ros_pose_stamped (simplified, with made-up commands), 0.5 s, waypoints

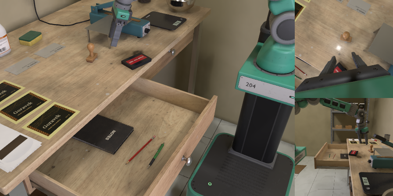R 256 -618 254, 15 -25 -96, -73 -68 6, 60. Camera 1198 92 829, -69 -40 -60, -50 86 1
pose: {position: {x: 0.2556, y: -0.6178, z: 0.2541}, orientation: {x: 0.908, y: -0.392, z: 0.121, w: 0.085}}
gripper: {position: 0.0601}

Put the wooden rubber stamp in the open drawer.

pose: {position: {x: 0.2894, y: -0.6864, z: 0.2572}, orientation: {x: 0.786, y: -0.565, z: 0.204, w: 0.147}}
